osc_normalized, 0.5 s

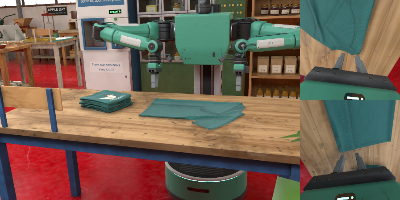R 446 -202 103, 16 0 -99, 99 0 16, 36. L 445 239 103, 15 -1 -99, -99 1 -15, 36. Base. Camera 2071 340 532, -90 -32 -29, -32 95 -5

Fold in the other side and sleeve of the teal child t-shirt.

[0.019, -0.001, 0.017, -0.002, 0.011, 0.000, 0.35, 0.022, -0.002, 0.011, 0.007, 0.008, -0.001, 0.35, 0.000, 0.000, 0.000]
